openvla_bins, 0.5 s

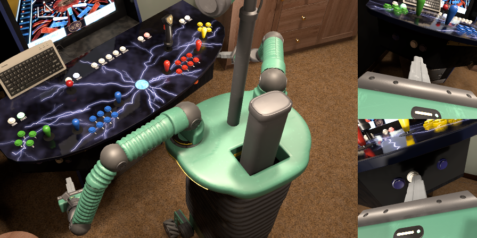R 220 -367 2182, -90 -8 43, 36 -69 63, 0. L -454 259 1582, -38 -48 79, 92 -29 26, 0. Base. Camera 2280, -1 -68 -74

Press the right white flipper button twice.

126 128 128 128 128 128 0 135 133 120 128 128 128 0 128 128 128
